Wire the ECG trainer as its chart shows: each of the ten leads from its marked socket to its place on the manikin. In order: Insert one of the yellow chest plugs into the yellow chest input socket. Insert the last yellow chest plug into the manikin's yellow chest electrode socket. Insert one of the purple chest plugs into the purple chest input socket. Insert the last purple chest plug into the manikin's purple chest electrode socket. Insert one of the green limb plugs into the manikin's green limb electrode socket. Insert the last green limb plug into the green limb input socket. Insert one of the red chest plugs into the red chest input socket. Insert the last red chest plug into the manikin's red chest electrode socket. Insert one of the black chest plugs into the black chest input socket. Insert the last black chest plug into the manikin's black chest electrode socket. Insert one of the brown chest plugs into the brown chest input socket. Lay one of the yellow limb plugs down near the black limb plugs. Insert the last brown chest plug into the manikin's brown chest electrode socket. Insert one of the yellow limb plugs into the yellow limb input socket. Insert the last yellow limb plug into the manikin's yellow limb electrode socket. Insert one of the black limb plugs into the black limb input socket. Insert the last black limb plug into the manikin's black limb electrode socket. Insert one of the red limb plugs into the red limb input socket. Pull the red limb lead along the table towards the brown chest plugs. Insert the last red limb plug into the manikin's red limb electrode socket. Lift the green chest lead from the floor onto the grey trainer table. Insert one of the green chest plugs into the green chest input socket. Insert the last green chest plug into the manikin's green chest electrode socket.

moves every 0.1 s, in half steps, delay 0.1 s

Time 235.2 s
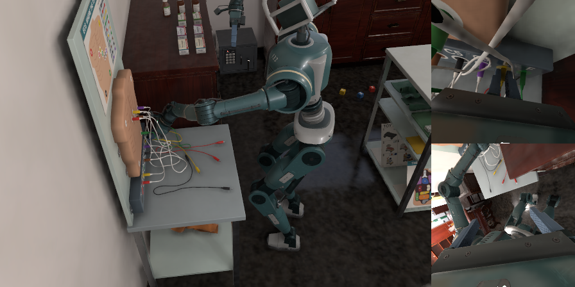C543 R503711644490580441502559580110e567667723 L401804592434575493490501600011e475726542

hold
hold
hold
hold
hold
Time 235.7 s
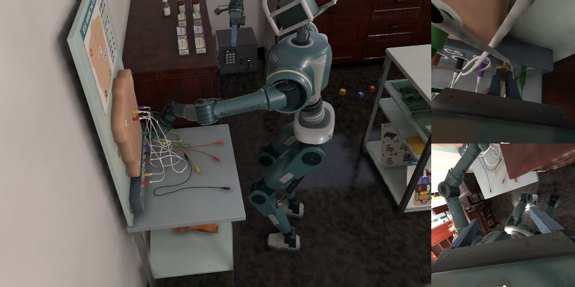C543 R503711644490580441502559580110e567667723 L401804592434575493490501600011e475726542

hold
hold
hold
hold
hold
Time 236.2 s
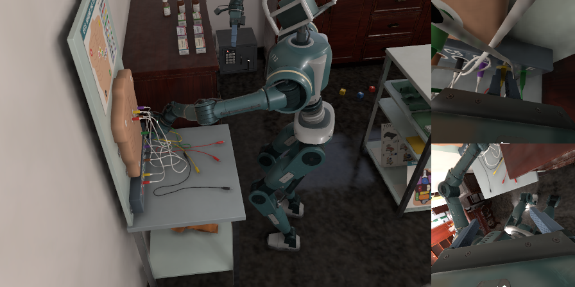C543 R503711644490580441502559580110e567667723 L401804592434575493490501600011e475726542

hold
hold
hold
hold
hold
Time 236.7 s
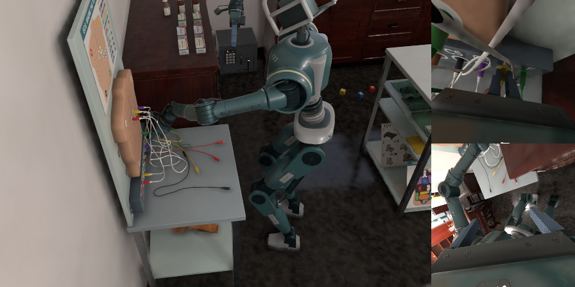C543 R503711644490580441502559580110e567667723 L401804592434575493490501600011e475726542

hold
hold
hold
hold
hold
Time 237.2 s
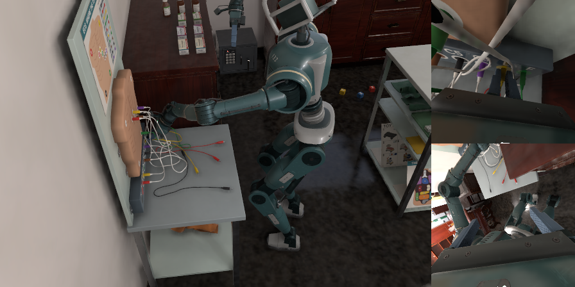C543 R503711644490580441502559580110e567667723 L401804592434575493490501600011e475726542

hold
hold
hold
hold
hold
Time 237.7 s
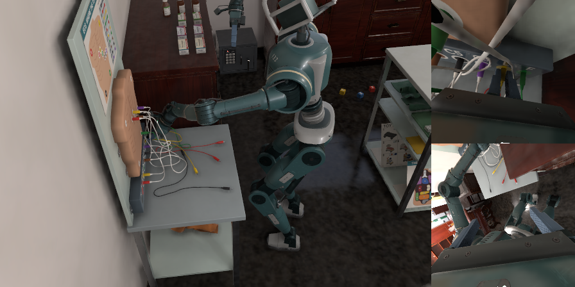C543 R503711644490580441502559580110e567667723 L401804592434575493490501600011e475726542

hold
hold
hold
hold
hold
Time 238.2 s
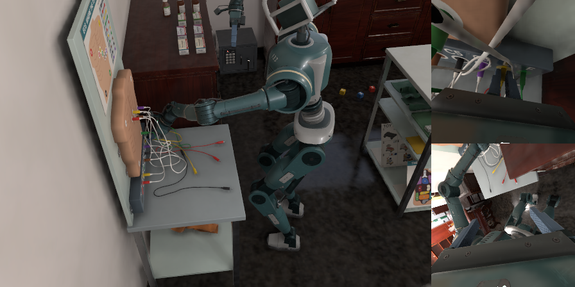C543 R503711644490580441502559580110e567667723 L401804592434575493490501600011e475726542

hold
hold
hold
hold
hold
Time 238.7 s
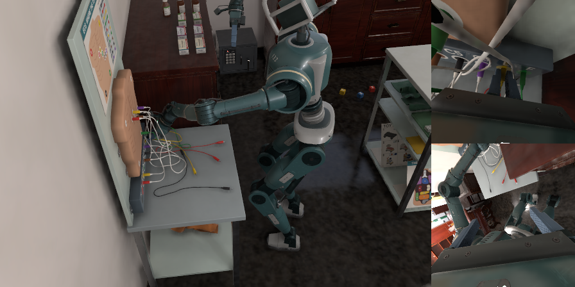C543 R503711644490580441502559580110e567667723 L401804592434575493490501600011e475726542

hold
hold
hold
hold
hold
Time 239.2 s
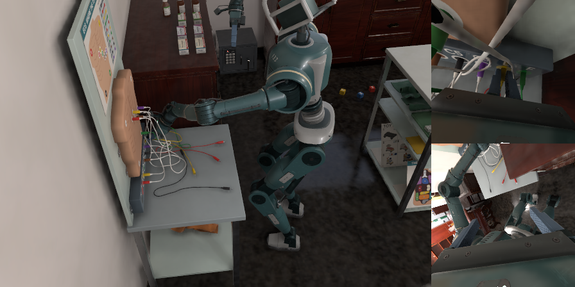C543 R503711644490580441502559580110e567667723 L401804592434575493490501600011e475726542

L500502500
hold
hold
hold
L500500500500500500510
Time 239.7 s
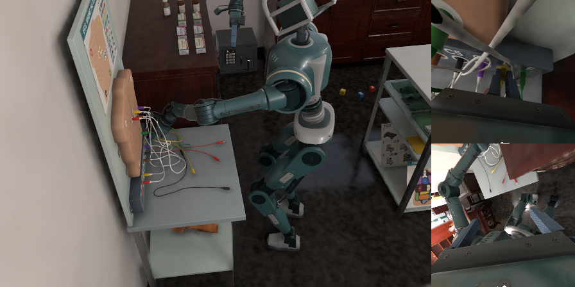C543 R503711644490580441502559580110e567667723 L401804592433574493490500600011e475726541

L500500500500500500508
L498500499
hold
L502496501
L513482502502500501500
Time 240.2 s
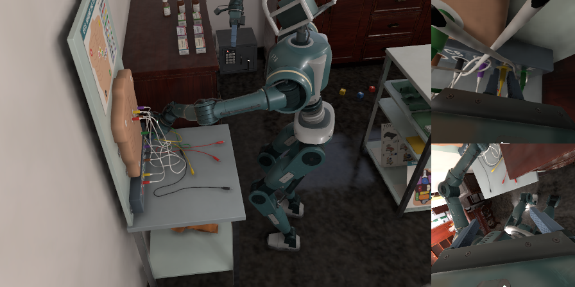C543 R503711644490580441502559580110e567667723 L401803592433574493490501600019e475726541

L526468502
L552472503
L581484507498500499500
L614488510496498494500
L631486511494496490500e503478481
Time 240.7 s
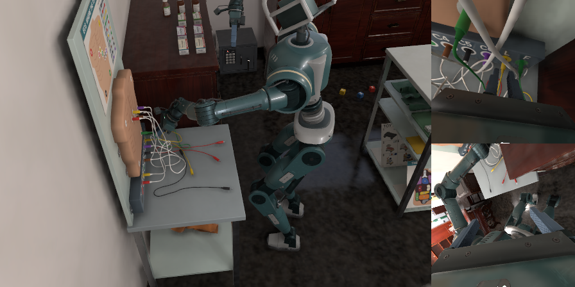C543 R503711644490580441502559580110e567667723 L418797593434575493490501599019e476721534

L640484509493496487500
L639488504491494482500
L640488498490492475500
L640490492489484472500
L629492479496462471500e497504514
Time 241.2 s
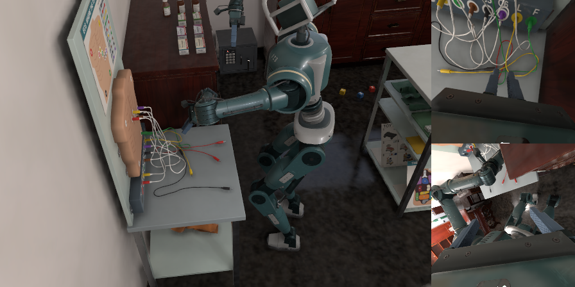C543 R503711644490580441502559580110e567667723 L451793593446583485486509599019e476718533

L616496468503440472500e500514509
L591500460507420481500e502518496
L570504454507408490500
L548506452504402497500
L536510451499400502521e507518481
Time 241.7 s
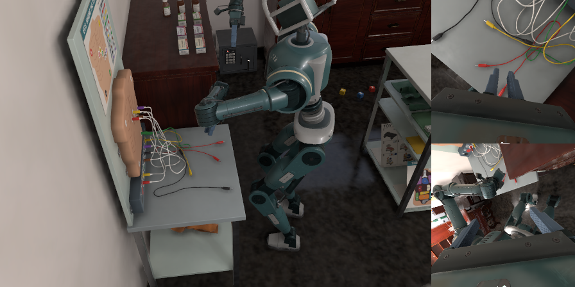C543 R503711644490580441502559580110e567667723 L476793583480590462425511566019e476723531

L520512450494398508500e504502487
L510514449487400513500e502494492
L497520447479400516500e499490497
L485530445474408516500e500506504
L461544447469426509500
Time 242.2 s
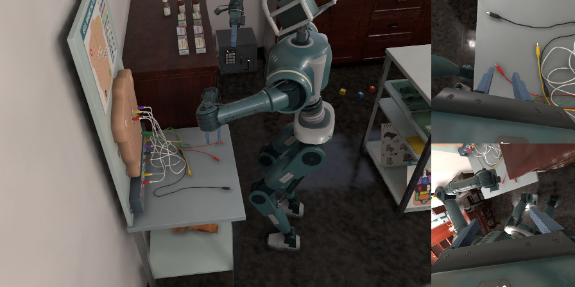C543 R503711644490580441502559580110e567667723 L477797569511583445402501481040e477723529

L444556450470448498500
L437560464479472494500
L441552480490490493500
L457538492497500496500
L472524497
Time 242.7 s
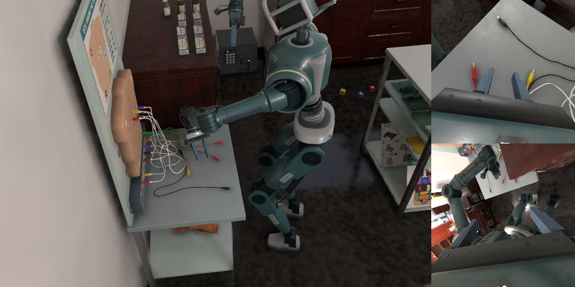C543 R503711644490580441502559580110e567666723 L464810561530572438410499456040e477732538

L487510500
hold
hold
hold
hold
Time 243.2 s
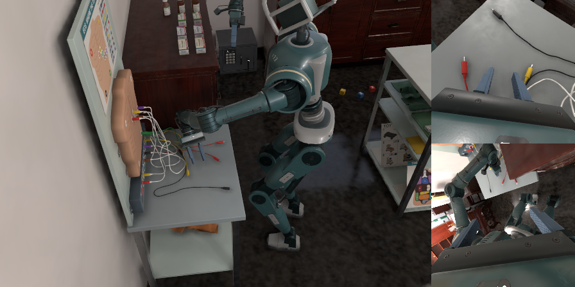C543 R503711644490580441502559580110e567666724 L462812561529573438410499457040e477733538

hold
hold
hold
hold
hold
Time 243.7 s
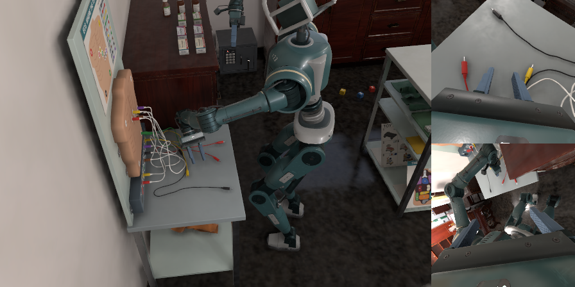C543 R503711644490580441502559580110e567666724 L462812561529573438409499458040e477733538

hold
hold
hold
hold
hold
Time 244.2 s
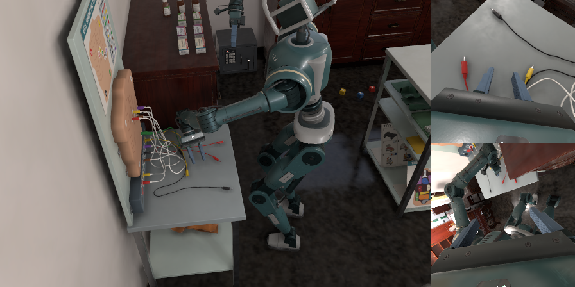C543 R503711644490580441502559580110e567666724 L462812561529573438409499458040e477733538

hold
L486486493500508500500
L466474483500516500500
L442480469498528499500
L427496462498534499500
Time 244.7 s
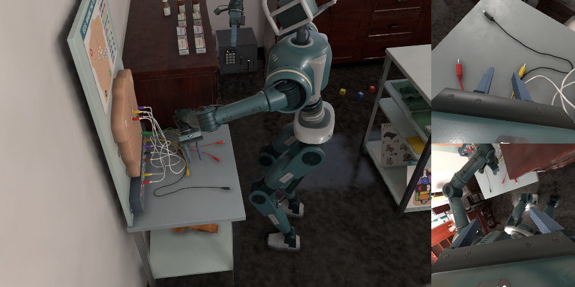C543 R503711644490580441502559580110e567666724 L455809558522573435405499468040e476730538

L442510469498528499500
L466516483498514499500
L487514494
L496506498500502500500
hold
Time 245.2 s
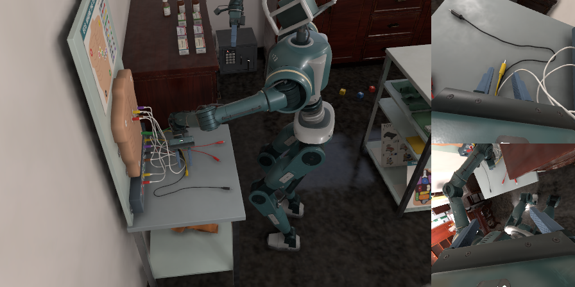C543 R503711644490580441502559580110e567666724 L447811553514572432402500480040e476731539

hold
hold
hold
hold
L500502500500502500479
L504504493500512500500e500490491
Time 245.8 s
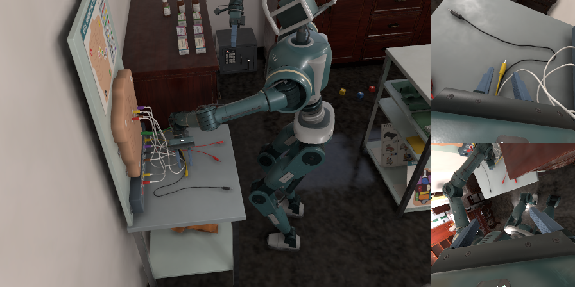C543 R503711644490580441502559580110e567666724 L447811553513572432402500481035e476731539

L506506487500522500500
L504506487500520500500
L502508492500514500500
L500514491
L501520489
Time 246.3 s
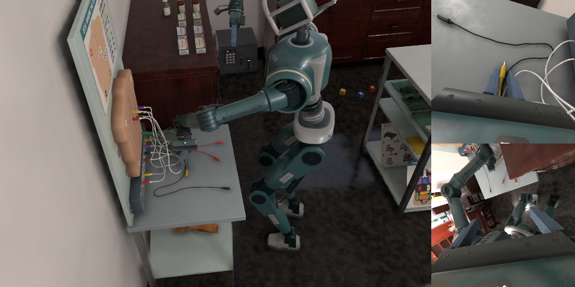C543 R503711644490580441502559580110e567666724 L448814550504572431400500495019e476730536

L502520492
L501516498
L500510500
hold
hold
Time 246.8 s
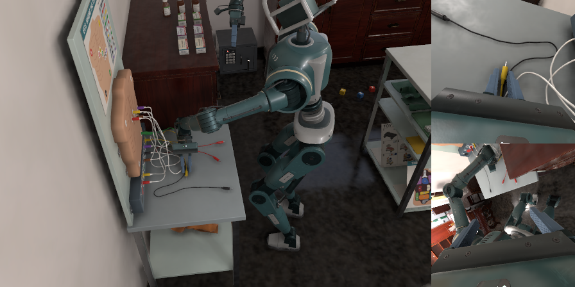C543 R503711644490580441502559580110e567666724 L448816550504572430400500494019e477732536

hold
L500506500502500501481
hold
L502506501501500498500
hold
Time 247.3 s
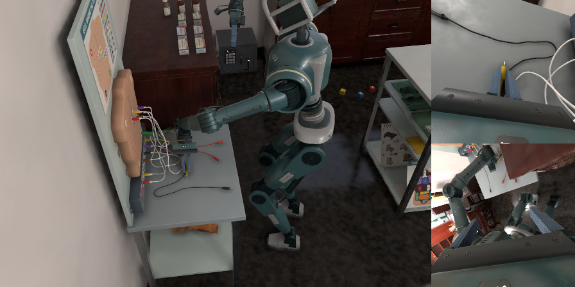C543 R503711644490580441502559580110e567666724 L447816550503572430400499495011e477732536

hold
L510496503
L518478504
L531448509
L545416518501500503500e500444464
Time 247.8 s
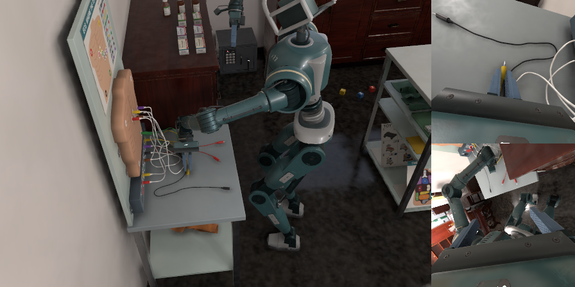C543 R503711644490580441502559580110e567667724 L451811551503572431400500495011e477729533

L553396524504500504500e502434461
L555390529506502505500
Re499500502 L552386535509504509500e505426476
L548386539513506511500e506406487
L541384543513512509500e510402494
